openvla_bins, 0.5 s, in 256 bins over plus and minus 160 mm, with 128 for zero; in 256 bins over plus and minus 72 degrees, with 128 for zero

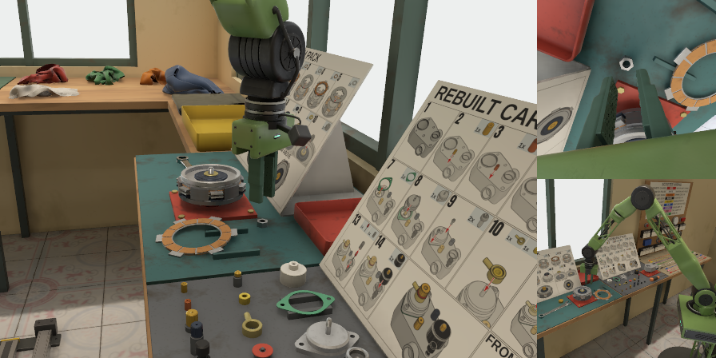R -11 35 815, -4 94 33, -56 25 -79, 24. Base. Camera 1154, 4 -94 -33

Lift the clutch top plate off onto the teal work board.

96 92 169 129 111 122 31 128 128 128
